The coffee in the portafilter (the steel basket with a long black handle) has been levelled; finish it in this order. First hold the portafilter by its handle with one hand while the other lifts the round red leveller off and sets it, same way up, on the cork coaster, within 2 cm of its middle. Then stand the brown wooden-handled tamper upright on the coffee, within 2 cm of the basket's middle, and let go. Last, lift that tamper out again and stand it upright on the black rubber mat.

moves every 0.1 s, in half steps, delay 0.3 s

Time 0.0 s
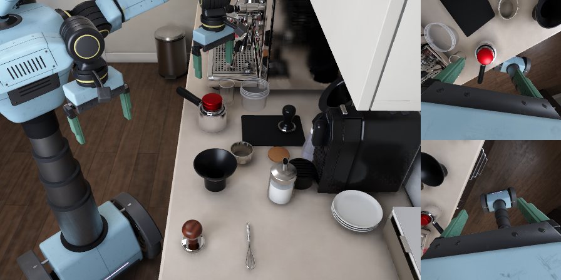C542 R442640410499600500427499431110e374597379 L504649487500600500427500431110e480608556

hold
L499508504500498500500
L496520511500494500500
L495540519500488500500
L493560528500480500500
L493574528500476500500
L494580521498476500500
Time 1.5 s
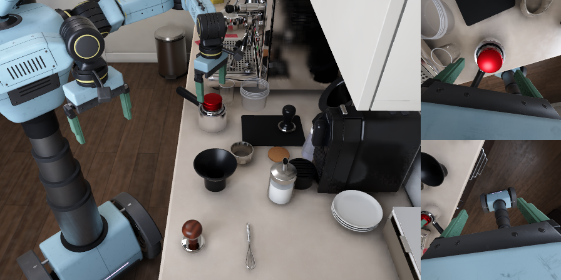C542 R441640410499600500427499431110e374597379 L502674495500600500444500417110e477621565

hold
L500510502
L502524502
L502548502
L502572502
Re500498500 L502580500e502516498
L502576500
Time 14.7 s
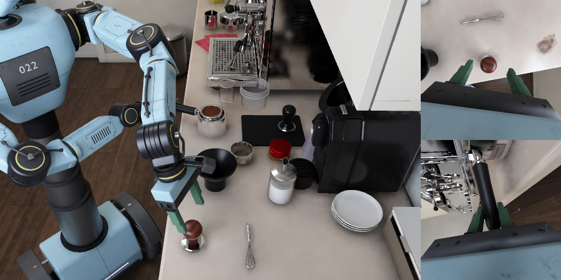C542 R470695507564535568487593465030e387670412 L492679378528595488460500408075e464616458

hold
hold
hold
L511504502
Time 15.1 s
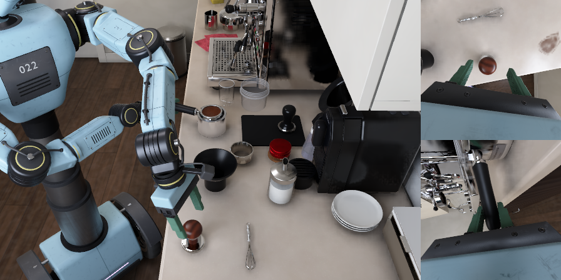C542 R470695507564535568487593465030e387670412 L492682377529595487459500409075e464619457

L521514502
L519534503
L508554501
L502560500
L500556500
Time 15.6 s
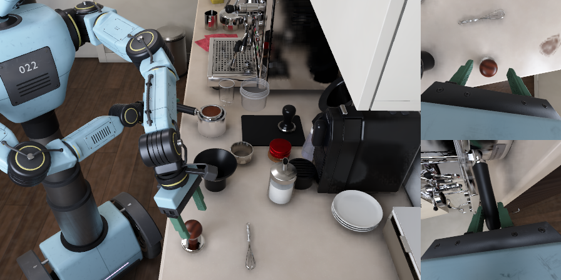C542 R470695507564535568487593465030e387670412 L494683378529595488459500409075e464620457

L500542500
L500528500
L500514498
hold
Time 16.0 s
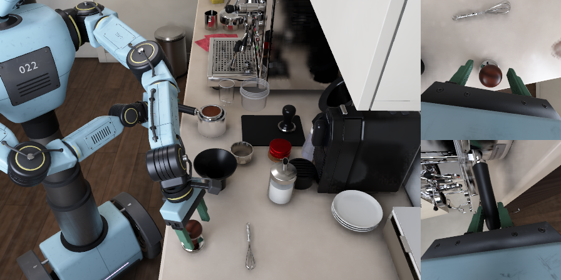C542 R470695507564535568487593465030e387670412 L495695378528595488459500409075e463627456

hold
L500500502500500502460
L502500502500500502460
L502500500500500500460
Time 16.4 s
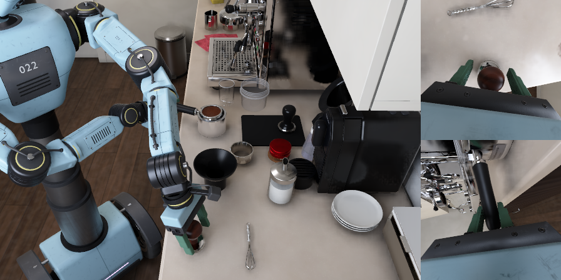C542 R470695507564535568487593465030e387670412 L495699378529595488459500409075e462630455

L500500500500500500460
L500500500500500500490
L500500500500500500490
L500500500500500500490
